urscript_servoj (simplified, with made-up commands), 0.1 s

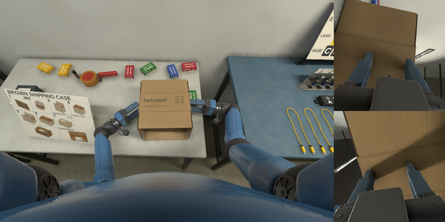R joints 19 21 45 86 -99 -24, 531 -136 908, 15 99 0, 0 0 -100, 67. L joints 21 -4 78 96 -70 -18, 514 162 907, 67 -74 1, 0 0 100, 65. Torso joints 732. Base. Head 0 61. Camera 95 0 1639, 48 0 -88, 0 -100 0
right: servoj([0.3258, 0.3690, 0.7867, 1.4961, -1.7333, -0.4268])
right: rq_move(73)
left: servoj([0.3744, -0.0737, 1.3600, 1.6834, -1.2217, -0.3059])
left: rq_move(77)
set_torso([0.732])
set_base([0.000, 0.000, 0.0000])
set_head([0.0001, 1.0708])

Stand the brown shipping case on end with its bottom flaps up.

right: servoj([0.3103, 0.3496, 0.8184, 1.5028, -1.7197, -0.4108])
left: servoj([0.3574, -0.0774, 1.3649, 1.6822, -1.2185, -0.3042])
set_base([-0.003, 0.000, 0.0000])
set_head([0.0025, 1.0702])
